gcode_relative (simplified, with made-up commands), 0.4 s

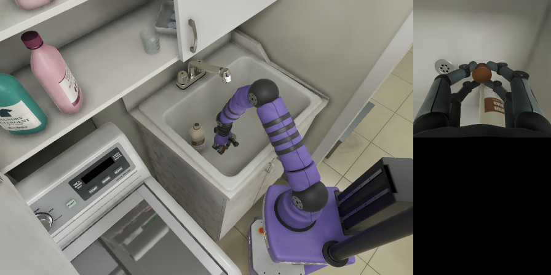R 339 -373 117, 0 0 -100, 62 79 0, 16, tips 19 -16 146, 18 16 146, -18 10 146, -18 -11 146. Camera 397 338 1353, 2 -53 -85, -100 -4 0

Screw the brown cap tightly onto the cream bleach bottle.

G91 G1 X11.1 Y-5.5 Z83.2 A0.2 B-0.1 C14.6 S0.2
M100 (thumb) -0.4 5.3 -3.0
M100 (index) 0.0 -6.1 -4.0
M100 (middle) 0.0 -7.1 -5.0
M100 (ring) 0.0 6.3 -4.8
